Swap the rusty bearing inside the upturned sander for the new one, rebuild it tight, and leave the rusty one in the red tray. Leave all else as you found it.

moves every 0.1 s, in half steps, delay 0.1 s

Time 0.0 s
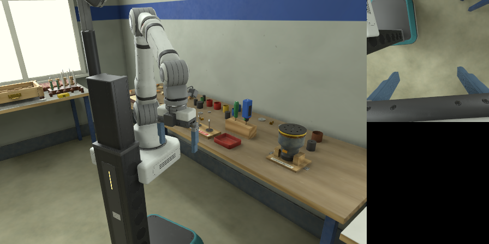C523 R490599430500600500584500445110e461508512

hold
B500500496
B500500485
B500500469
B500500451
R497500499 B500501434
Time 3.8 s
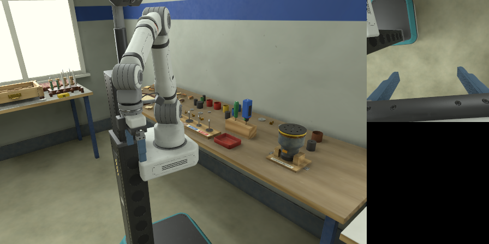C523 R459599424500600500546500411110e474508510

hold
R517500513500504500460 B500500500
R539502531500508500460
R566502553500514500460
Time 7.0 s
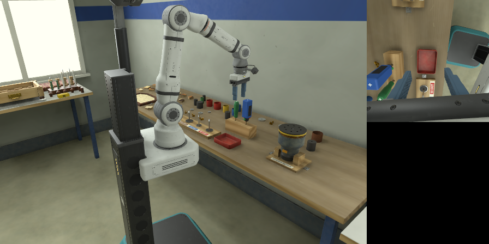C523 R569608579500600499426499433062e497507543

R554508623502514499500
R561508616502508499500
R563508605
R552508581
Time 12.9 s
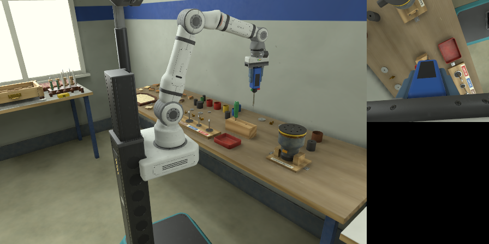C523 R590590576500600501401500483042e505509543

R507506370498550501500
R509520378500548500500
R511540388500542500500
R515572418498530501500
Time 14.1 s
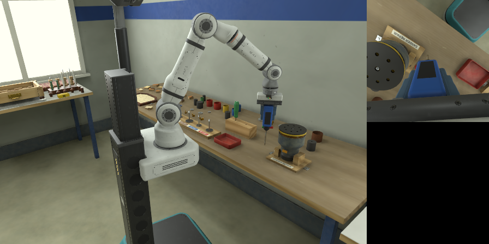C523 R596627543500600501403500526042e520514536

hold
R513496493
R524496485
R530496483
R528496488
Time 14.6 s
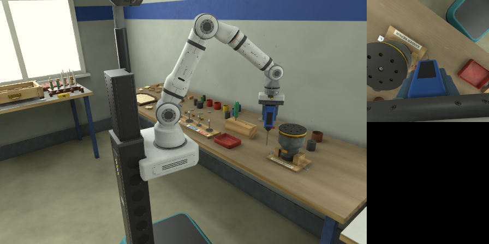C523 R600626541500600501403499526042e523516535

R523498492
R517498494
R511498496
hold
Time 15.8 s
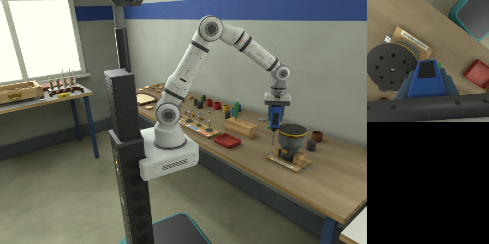C523 R604626539500600501403500526042e526517535

R474482505
R479454506
R492422501
R500394500
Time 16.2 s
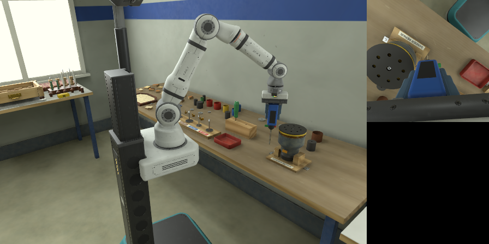C523 R601620540500600501403500526042e519514535

R500380500
R504388499
R517410494
R548446487
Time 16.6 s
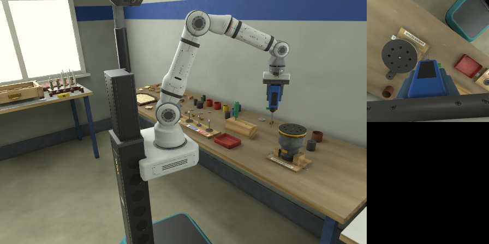C523 R602596539500600501403500526042e512511534

R578478481
R594498477
R589504477
R560514483
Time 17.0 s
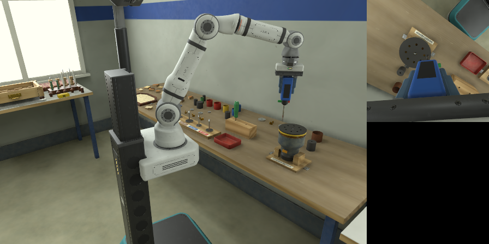C523 R618592535499600501403499526042e528519533

R531522491
R510516499
hold
hold
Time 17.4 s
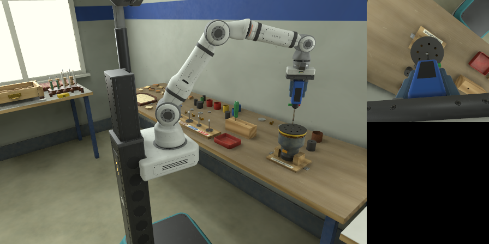C523 R625596533500600501403500526042e532521533

hold
R499512498
R501526497502500499500
R501532497
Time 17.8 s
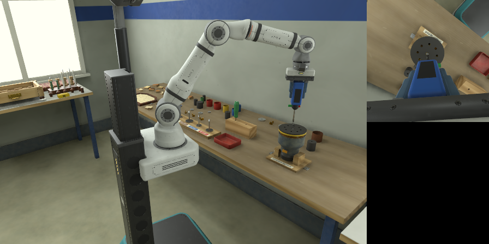C523 R625599533500600501403500526042e533522532

R499526498
R498514501
hold
hold
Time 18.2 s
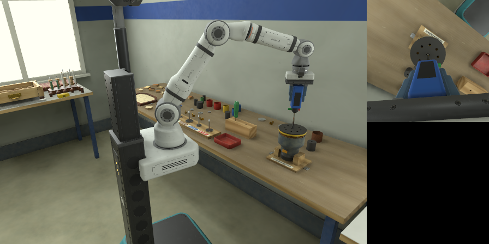C523 R625601533501600502403500526042e533522532

hold
hold
R500516500
hold
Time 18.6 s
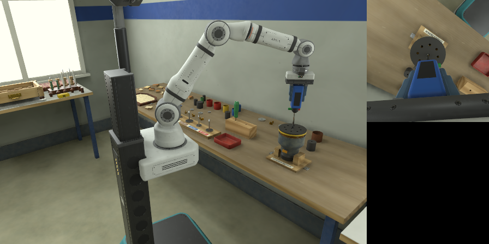C523 R625601533501600502403500526042e533522532

hold
hold
hold
hold
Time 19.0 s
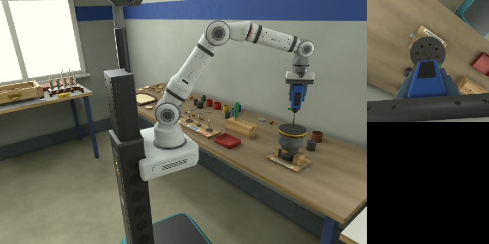C523 R625600533501600502403500526042e533522532

hold
hold
hold
hold
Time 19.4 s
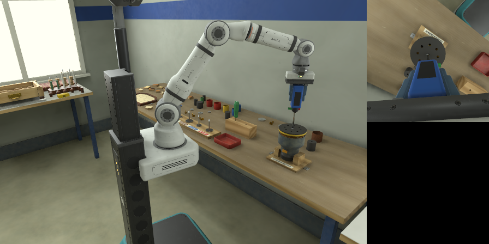C523 R624600533501600502403500526042e533522532

hold
R500518500
hold
hold
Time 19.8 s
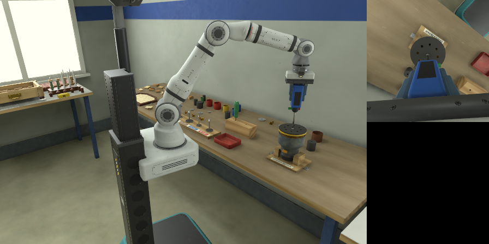C523 R624600533501600502403500526042e533522532

hold
hold
hold
R501518502
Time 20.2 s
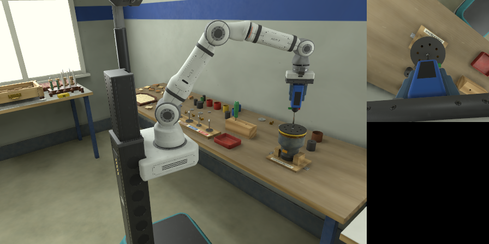C523 R624600533501600502403501526042e533522532

hold
hold
hold
R502518499
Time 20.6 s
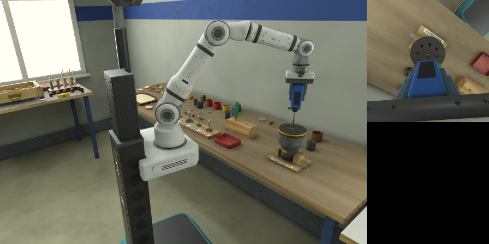C523 R624600533501600502403500526042e533522532

hold
hold
hold
R500516500
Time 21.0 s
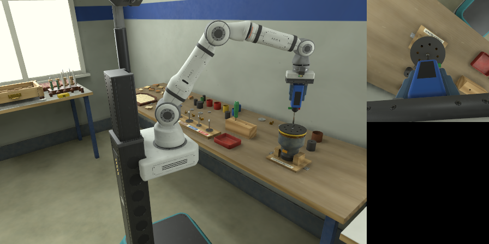C523 R625600533501600502403500526042e533522532

R500514500
hold
hold
hold
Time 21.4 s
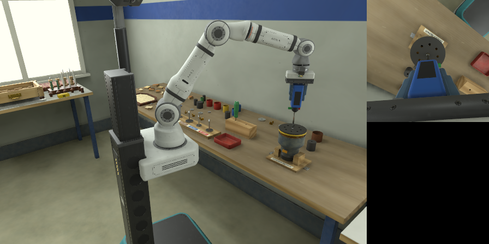C523 R624600533501600502403500526042e533522532

hold
R500494500
R499476504498498501500
R490462520500490500500
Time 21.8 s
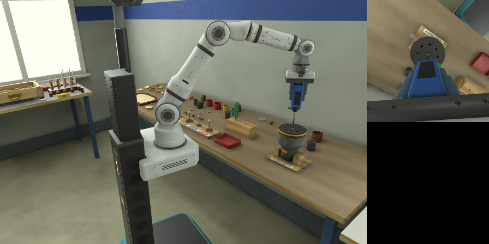C523 R625598533500600501403500525042e533521532

R477458542500478500500
R464470570500462500500
R453482595500448500500
R448488610500442500500
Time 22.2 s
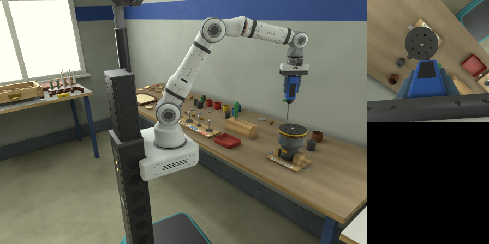C523 R618592548500600501400500499042e526518537

R447488612500440500500
R447488612500440500500
R445488613500442500500
R445490613500452500500
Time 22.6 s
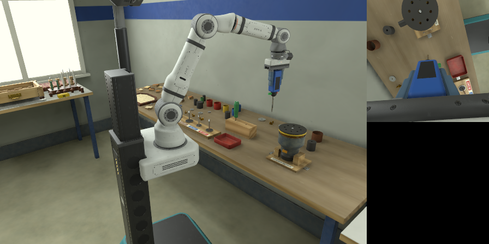C523 R607590572500600500410500456042e519515545

R447492612501464502500
R447494612503478501500
R446500611503490501500
R450514603
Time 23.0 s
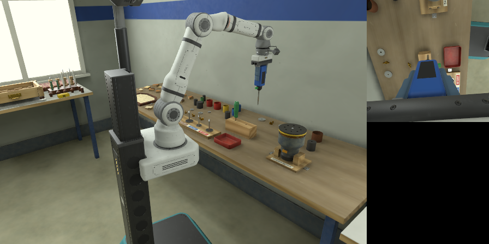C523 R595589596499600501420500440042e514514552

R456534592500500500500
R472568563
R485598535
R496612512
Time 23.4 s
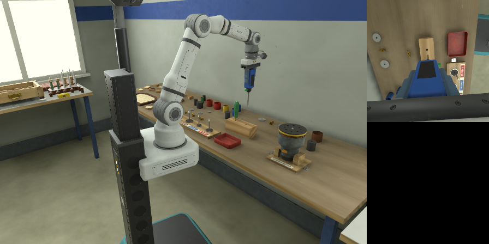C523 R588603611499600500420500440042e516517559

R501608502
R500582500
R499554498
R499524498
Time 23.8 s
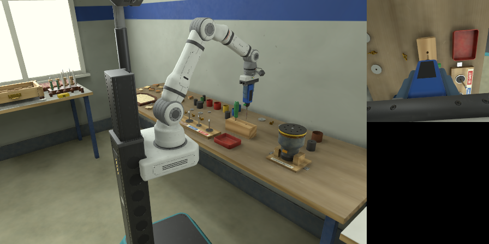C523 R588622611499600501420500440042e521520563

R499506498
hold
hold
hold
R502510499
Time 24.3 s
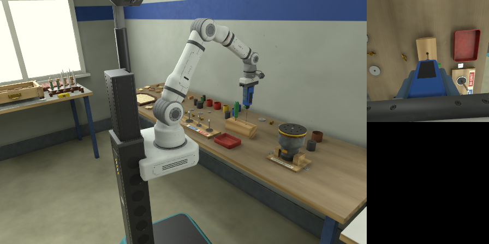C523 R588623611499600501420500440042e521520563

R503524501
R503532501
R502534499
R499550498
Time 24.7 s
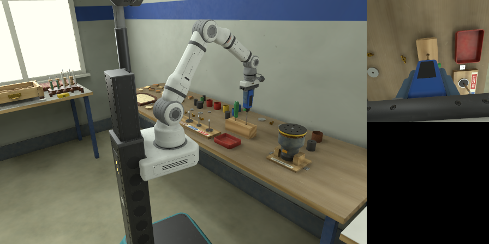C523 R589630611499600501420500440042e524522565

R500564500
R500560500
R500542500
R499520498
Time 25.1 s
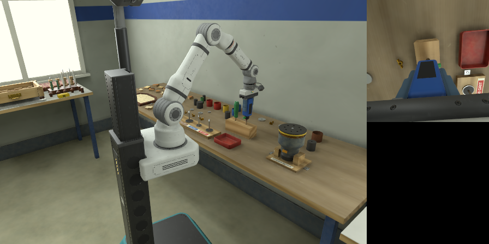C523 R589642611499600501420500440042e528527568

hold
hold
R500496500
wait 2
R500498500502500499516
hold
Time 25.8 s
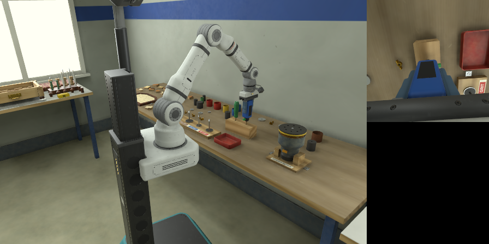C523 R589643611499600501420500440042e529527568

R500498500
hold
hold
hold
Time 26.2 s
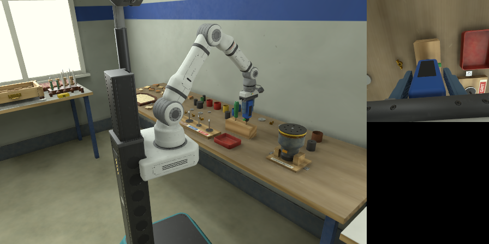C523 R589643611499600501420500440058e529527568

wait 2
R499478498
R499450498
R500416500
R499396498500500500462
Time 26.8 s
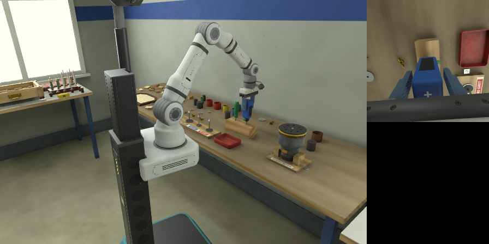C523 R589633611499600502420500440058e525523565

R500402489502506506500
R501426472508514512500
R506460451517528524500
R509484429525540534500
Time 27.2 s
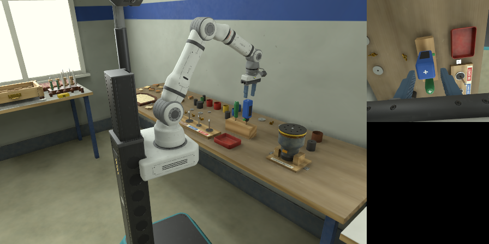C523 R589617606491599509414497449038e521519558

R513494417531546540500
R515496412534550541500
R517494411534550541500
R517492411532550542500
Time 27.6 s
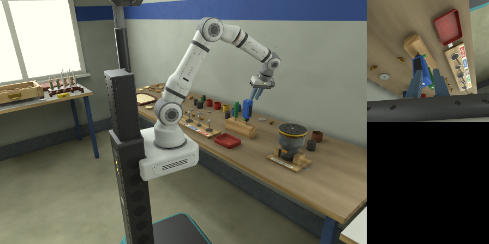C523 R592615587472588539405478480020e529520545

R519492410532550542500
R521492410532550542500
R523492409533550544500
R523490409533550544500
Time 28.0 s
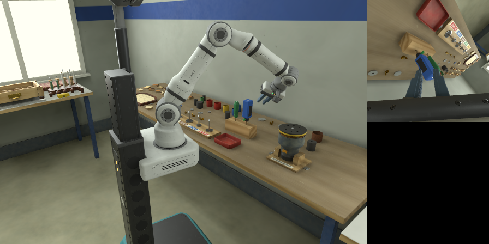C523 R597613568468564570414450507020e537524530

R524490406532552542500
R526490406534552541500
R528490405534550541500
R530492404532550542500
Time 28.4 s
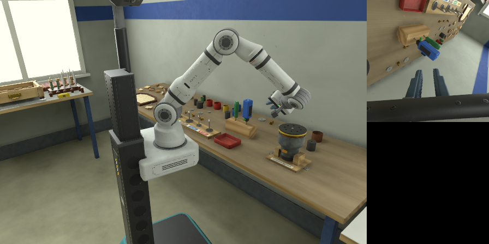C523 R602611547485536592439423520020e542531513

R530490404532550542500
R529492403534550541500
R533496401534550541500
R534506405532550542500
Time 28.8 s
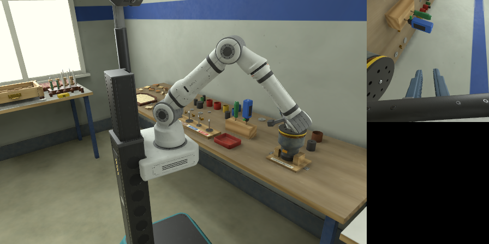C523 R609610526515511598474405515020e542536499

R533530420528546537500
R532558440523538530500
R529590473516524520500
R522606503508512510500
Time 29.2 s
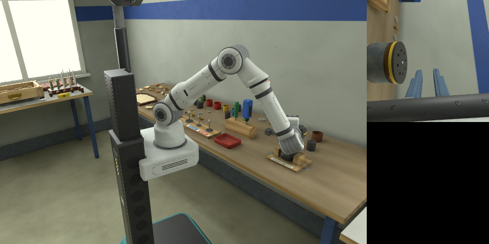C523 R615622513540500592498400501020e546546489

R514590516
R507562514500502500500
R503530508
hold
